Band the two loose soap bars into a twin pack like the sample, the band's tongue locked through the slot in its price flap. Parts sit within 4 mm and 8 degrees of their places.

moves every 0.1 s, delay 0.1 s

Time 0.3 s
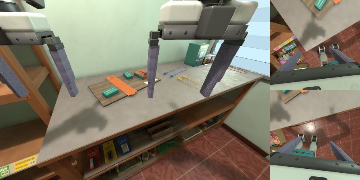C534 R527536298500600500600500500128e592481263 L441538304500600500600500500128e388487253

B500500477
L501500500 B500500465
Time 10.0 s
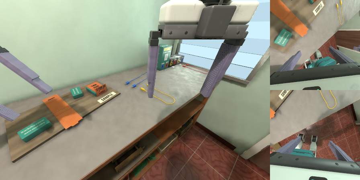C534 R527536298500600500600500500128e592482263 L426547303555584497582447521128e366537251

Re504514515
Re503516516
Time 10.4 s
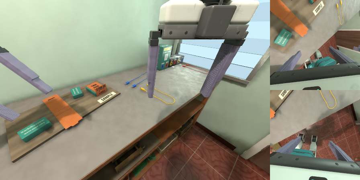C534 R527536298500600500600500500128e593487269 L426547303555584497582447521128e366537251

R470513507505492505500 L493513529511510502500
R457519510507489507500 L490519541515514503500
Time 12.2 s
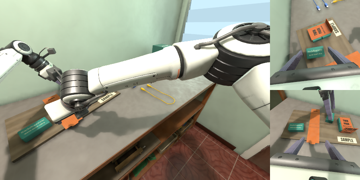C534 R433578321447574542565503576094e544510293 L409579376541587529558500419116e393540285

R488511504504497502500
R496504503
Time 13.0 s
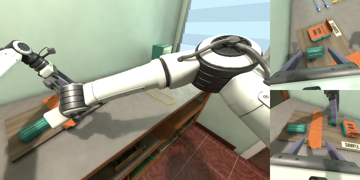C534 R428582323444571543562500578094e538514293 L409579377541587529559500419116e393540285

R499518501 L500502500
R498521501 L500511500500499500500
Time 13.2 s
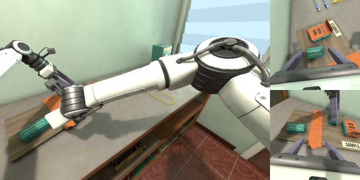C534 R428585323445571544562500578094e538515293 L409579377541587529559500419116e393540285

R499518501501501500500 L501521500
R500511500 L501524500500499500500
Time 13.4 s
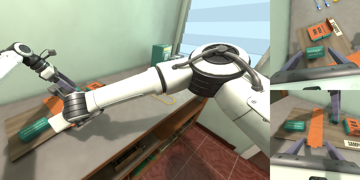C534 R428589323445571544562500578094e537517294 L409582376540587529559500419116e392542285

R500503499500500500480 L501522500500499500474
L500513500
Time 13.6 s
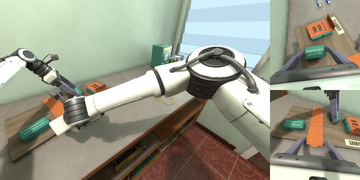C534 R428590323445570545563499578094e536519294 L410587377540587530560500420116e391545284

hold
hold
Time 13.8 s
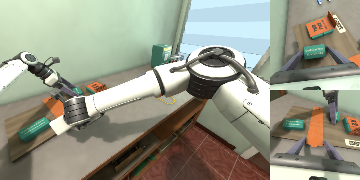C534 R428590323445571545563499578076e536519294 L410590376540587530560500420116e391547283

R498501499 L500500500
hold
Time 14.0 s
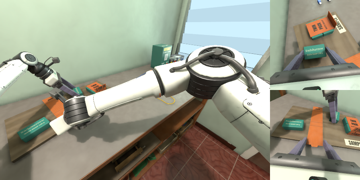C534 R428590323445571545563499578075e536519294 L410590376540587530560500420091e391547283

R500501498 L500498501
R510499496 L500486501
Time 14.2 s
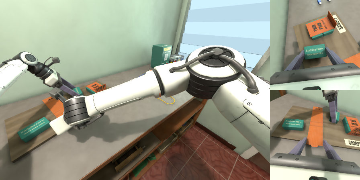C534 R428590323445571545563499578075e536519294 L410590376540587530560500420092e391547283

R522497495 L501472499500502500500
R531496494 L506468490500509502500
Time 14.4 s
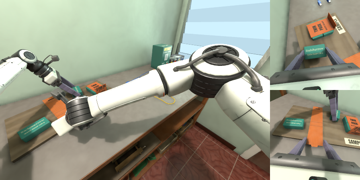C534 R432590322445571544563500578075e538518294 L410586376540587530560500420092e391546284

R535498493 L512474482499517505500
R536500493 L516486475498525506500
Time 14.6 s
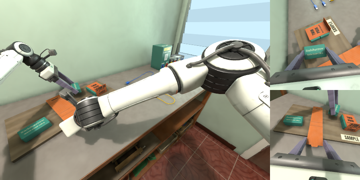C534 R438589321445570544562500578075e544516295 L411579374541588526552501415092e392542284

R536500493 L519495471498529505500
R536500493 L519501470498530504500
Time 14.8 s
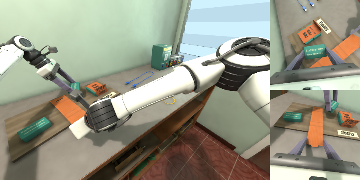C534 R446589319445570544563500578075e552515296 L415577368541590516534502406092e393540285

R535501492 L519502469498531503500e503498503
R531503494500499500500 L520503469498531501500e503498504
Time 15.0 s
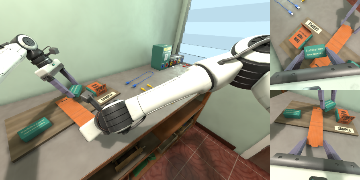C534 R454589317445570544562500578075e559514296 L419577361541591506511501401092e394540286

R524504495500499500519 L519503470498531498500e504501503
R513503497 L519504470497531497500e504498503
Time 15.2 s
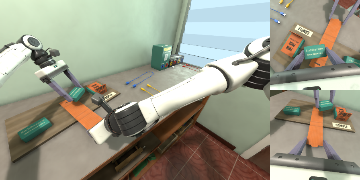C534 R461590316444570544562500579075e566514296 L423578354540591495487500401092e394540286

L519503470497530496500e501495502
L517502473498527494500e499494500
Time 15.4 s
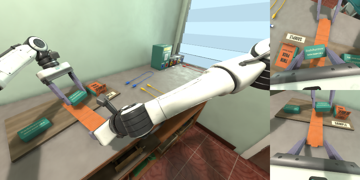C534 R463590315444570544562500579093e569515295 L427579347540590483464498407092e395539287

R500501500e499499500 L513502478498522494500e499495499
Re498498499 L508501486499514496500e500496500
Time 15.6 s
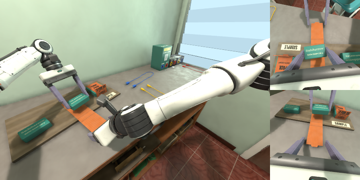C534 R463591315444570544562500579094e569515295 L431580342540588474447499415092e395539287

L505501492499507498500e500499499
L502500497500503499500e500499500
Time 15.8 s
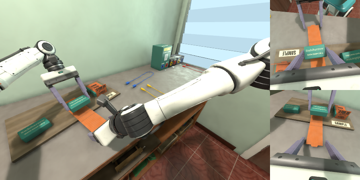C534 R463591315444570544562500579094e569514295 L432580339539587470439500420092e395537287

L500499499500501499500e500500500
L500499500e500500500
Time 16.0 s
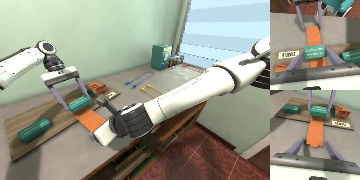C534 R463591315444570544562500579094e569514295 L433580339539587469438500422092e395537287

Le500499500
hold
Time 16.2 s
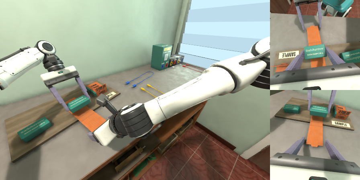C534 R463591315444570544562500579094e569514295 L433580339540586469438500422092e395537287

hold
L499511499500498500500
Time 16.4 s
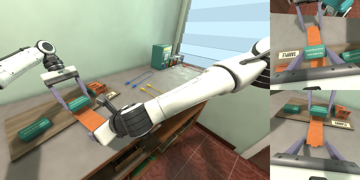C534 R463590315444570544562500579094e569514295 L433579339540586469438500421092e395537287

L499522498500497500500
L499523498
